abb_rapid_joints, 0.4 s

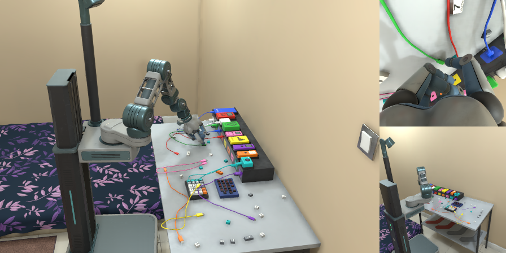R joints 39 -103 45 112 28 6 54, 518 198 32, 53 1 -85, 85 2 53, 0, tips 0 21 128, 20 0 157, 0 -19 95, -20 0 158. Torso joints 581. Base. Camera 322 -1707 1115, 6 89 -46, 100 -6 2
MoveAbsJ [39.5,-102.7,44.5,111.8,28.0,6.3,54.3], vmax, fine, tool0;
g_MoveTo 0.0;
Set_thumb [0.0,21.5,128.0];
Set_index [20.1,0.0,157.5];
Set_middle [0.0,-18.6,95.3];
Set_ring [-20.0,0.0,157.6];
Set_torso [580.6];
Set_base [0.0,0.0,0.0];

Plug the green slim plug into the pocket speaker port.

MoveAbsJ [39.3,-102.3,46.8,111.5,27.7,4.4,54.8], vmax, fine, tool0;
Set_thumb [0.0,27.4,121.6];
Set_index [20.5,0.0,158.2];
Set_middle [0.0,-23.3,98.0];
Set_ring [-20.1,0.0,157.6];
